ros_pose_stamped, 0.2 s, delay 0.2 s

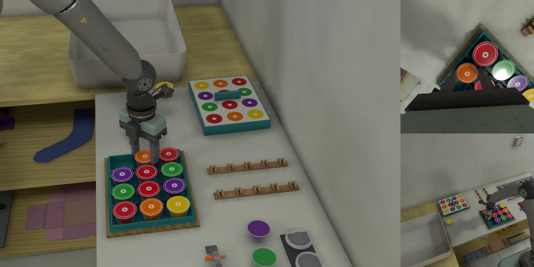R 504 73 44, 0 0 -100, 71 -71 0, 51. Camera 471 -909 843, 14 79 -60, 99 -17 1
pose: {position: {x: 0.5036, y: 0.0727, z: 0.0437}, orientation: {x: -0.923, y: -0.384, z: -0.001, w: 0.002}}
gripper: {position: 0.0514}

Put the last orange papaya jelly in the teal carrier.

pose: {position: {x: 0.5036, y: 0.0730, z: 0.0426}, orientation: {x: -0.924, y: -0.383, z: 0.000, w: 0.001}}
gripper: {position: 0.0562}
